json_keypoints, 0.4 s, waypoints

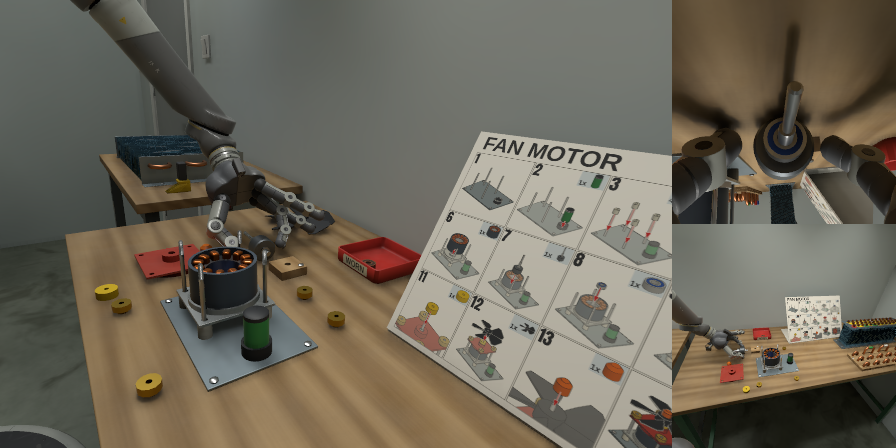R 590 -275 828, -4 -71 -70, 98 -17 12, 60, tips 0 -45 176, 30 124 157, 0 39 178, -30 125 157. Camera 223 -852 1111, 66 67 -33, 73 -69 5
{"arm": {"points": [594.9, -189.3, 912.2, 551.2, -267.7, 823.0, 629.4, -281.5, 832.7], "thumb": [0.0, -44.6, 176.4], "index": [30.3, 124.4, 156.9], "middle": [0.0, 38.7, 177.7], "ring": [-30.3, 124.7, 157.1]}}

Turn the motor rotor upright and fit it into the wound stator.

{"arm": {"points": [597.7, -177.8, 898.8, 554.3, -268.4, 823.0, 628.2, -280.5, 832.8], "thumb": [0.0, -42.1, 175.9], "index": [30.3, 123.5, 157.5], "middle": [0.0, 38.8, 177.2], "ring": [-30.3, 123.4, 157.7]}}
